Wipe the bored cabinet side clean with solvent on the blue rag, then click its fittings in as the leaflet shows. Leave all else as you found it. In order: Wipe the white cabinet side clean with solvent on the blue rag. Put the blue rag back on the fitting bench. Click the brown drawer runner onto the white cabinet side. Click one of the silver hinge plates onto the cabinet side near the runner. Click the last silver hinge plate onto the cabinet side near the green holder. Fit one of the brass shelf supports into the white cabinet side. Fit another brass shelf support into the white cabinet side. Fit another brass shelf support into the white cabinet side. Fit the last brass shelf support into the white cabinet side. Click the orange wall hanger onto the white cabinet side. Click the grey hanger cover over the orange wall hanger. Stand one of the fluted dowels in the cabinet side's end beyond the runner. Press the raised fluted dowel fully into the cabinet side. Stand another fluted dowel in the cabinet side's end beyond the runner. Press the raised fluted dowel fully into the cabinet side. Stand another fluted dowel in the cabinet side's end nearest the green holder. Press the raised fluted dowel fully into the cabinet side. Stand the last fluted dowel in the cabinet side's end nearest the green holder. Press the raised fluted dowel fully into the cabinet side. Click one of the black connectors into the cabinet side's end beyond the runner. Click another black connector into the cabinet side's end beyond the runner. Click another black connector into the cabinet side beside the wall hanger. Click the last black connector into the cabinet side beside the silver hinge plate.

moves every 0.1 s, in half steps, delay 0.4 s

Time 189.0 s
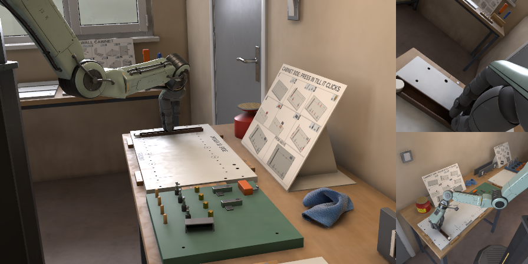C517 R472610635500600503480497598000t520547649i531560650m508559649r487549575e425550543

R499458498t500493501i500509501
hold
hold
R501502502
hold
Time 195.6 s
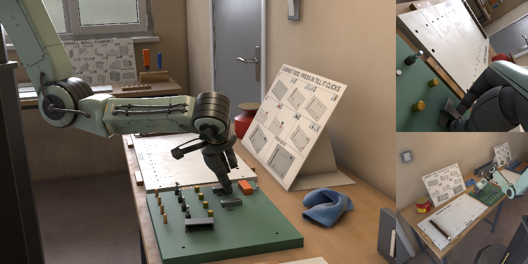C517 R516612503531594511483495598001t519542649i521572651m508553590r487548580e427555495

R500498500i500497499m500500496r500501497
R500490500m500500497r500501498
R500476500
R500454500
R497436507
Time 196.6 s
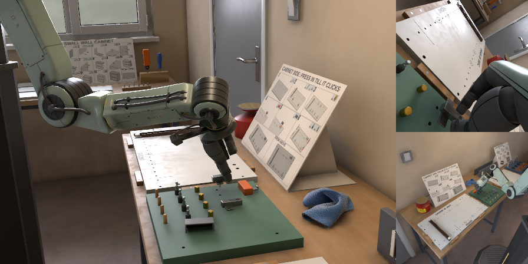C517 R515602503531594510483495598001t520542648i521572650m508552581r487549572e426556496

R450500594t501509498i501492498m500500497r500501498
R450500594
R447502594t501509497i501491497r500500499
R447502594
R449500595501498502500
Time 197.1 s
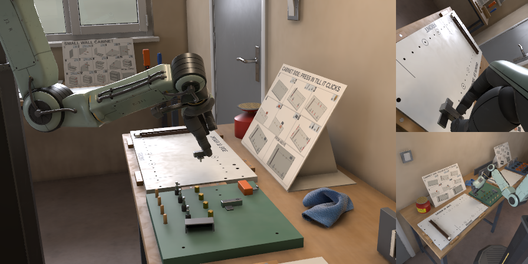C517 R503595526531595509484495599001t519543648i522571650m508554578r487551569e413560504

R449500595
R450500594503500501500
R447500594
R447500594
R449500595
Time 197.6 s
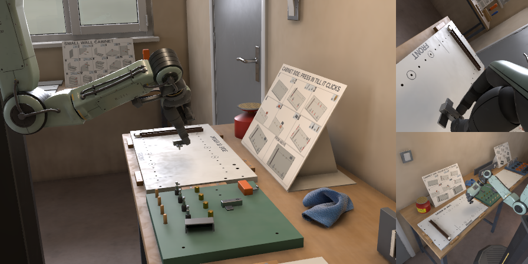C517 R488595552530595509483496599000t519543648i521571650m508553576r487551568e399562509

R450500594
R450502594
R449508592
R454530582502500503500
R464554568
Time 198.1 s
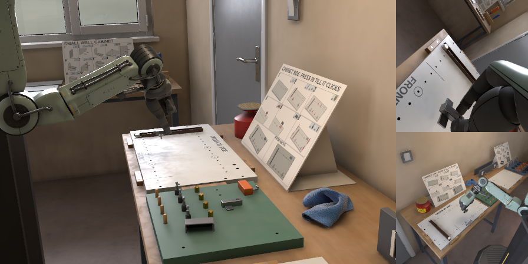C517 R474595578530595509484496599000t519543648i521571650m508553576r487551568e391563508

R479562541503498501500
R492558513
R498534501
R502510499
Rt501508498i501493498m500501499
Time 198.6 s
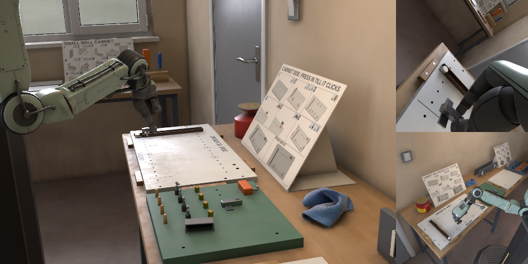C517 R461601601529595509484496599000t519543648i521571650m508553576r487551568e392563509

Rt501505499i501496499
Rt501504499i501497499m500500502r500500502
R498502501500502500500i500497499m500499503r500499503
R499504503500504500500m500499504
R499506503
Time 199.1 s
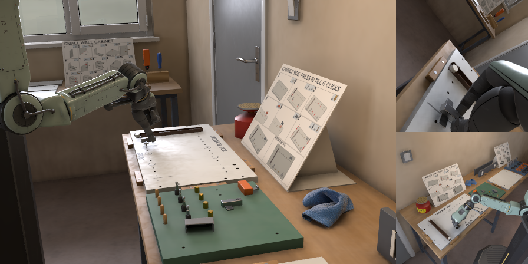C517 R460609603529595510483495598001t519543648i521571650m508554576r487551568e392563508

R500506500
R500506500
R500508500
hold
hold
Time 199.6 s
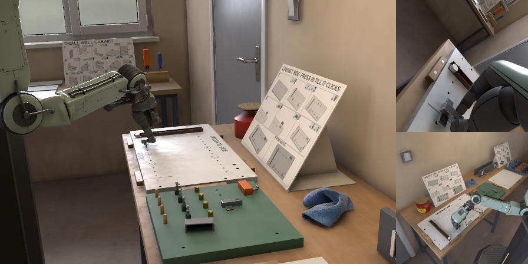C517 R460610603529595509485495599001t519543648i521572650m508553580r487550571e392563508

hold
R499498498
R499494498
R500494500
R501494502
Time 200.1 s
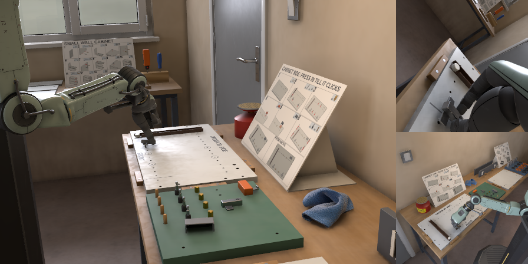C517 R460611603529595509485495599001t520543648i521572650m508553580r487550571e392563508

hold
R500498500
hold
hold
R502498499500498500500
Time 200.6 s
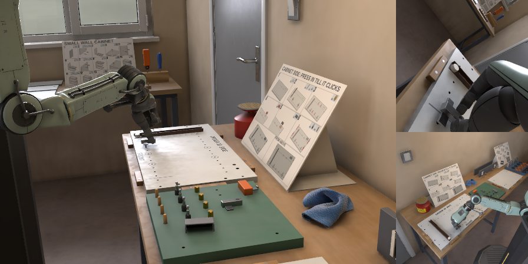C517 R460610603529595509485495599001t520543648i521572650m508553580r487550571e392563508

R501498497500496500500
R501502497500496500500
R500506500
R500508500
R500506500
R500504500
hold
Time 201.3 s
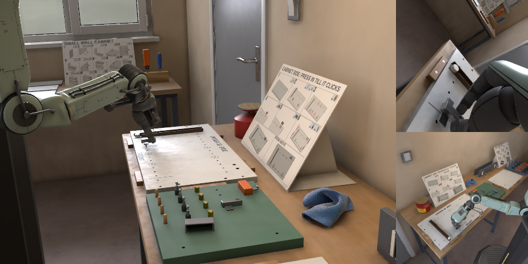C517 R460610603529595510483495598001t520543648i521572650m508553580r487550571e392563508

hold
hold
R500502500t500502500i500498500
R500506500t501500500i500499500
R500506500t500499500i500501500
hold
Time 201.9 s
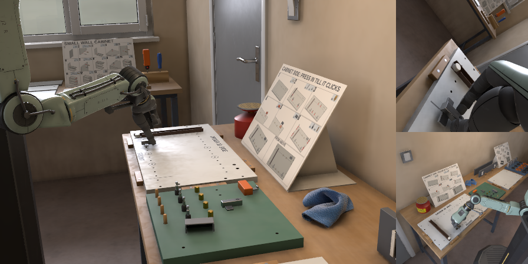C517 R460611603529595510483495598001t520543648i521572650m508553580r487550571e392563508

R500500500t500499500i500501500
Rt500499500i500502500
hold
R500496500t500499500i500501500
R500490500t500498500m500499504r500499504
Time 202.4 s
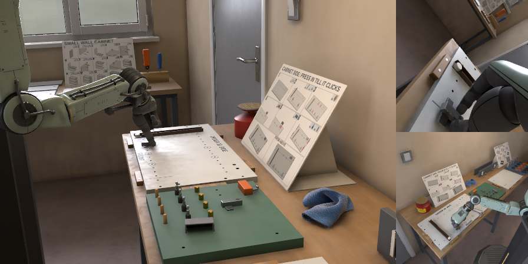C517 R460612603529595510483495598003t520541649i521573650m508553580r487550571e392563508

R497484499t500498500m500498505r500499506
R479488497494502499500t500498500m500499505r500499506
R462496497489504498500m500499504r500499505
R472504497m500500503
R490510500m500500503
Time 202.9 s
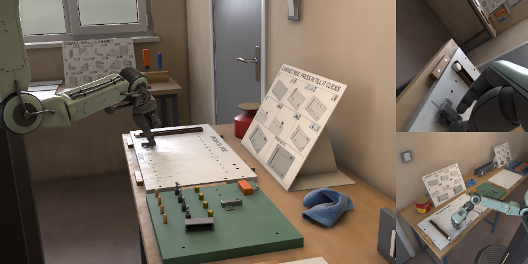C517 R460611603529595510483495598005t520540649i521575650m508553581r487550572e392563508

R499516498m500501502r500500501
R501516497
R501518497498500501500
R499524496
R499524496
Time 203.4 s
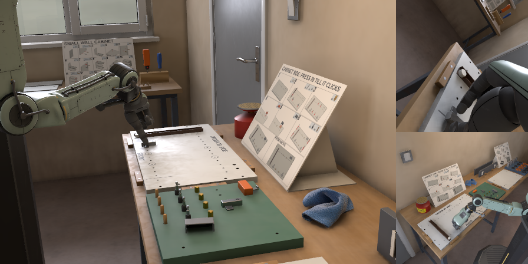C517 R454611602530595505485500599006t520538649i521575650m508551588r487548579e390563506

Ri500501500
hold
Ri500501501
R501520497t501497500i499504501
R502508499t501495500i499506501
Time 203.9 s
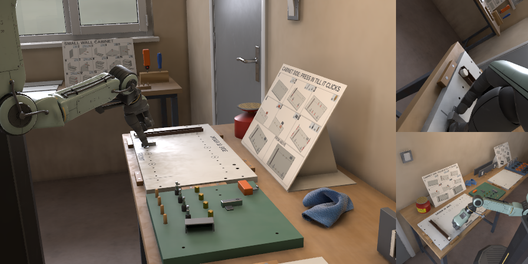C517 R454612602530595506485499599007t519537649i521574650m508552589r487548580e389562506

R502492499i499507501m499500501
R503470501i499507501
R505450497i500502500
R514440474t500501500i500499499
R527440450
R539462430501500502500i500499500
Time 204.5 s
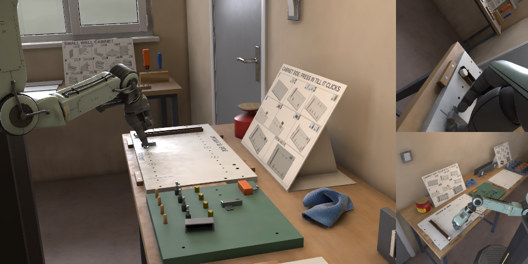C517 R454611602529595505485500599014t520533648i520580651m508552590r487548580e390563506

R547486415
R548498410
R548502410498500501500
R549502409
R550502410498500501500
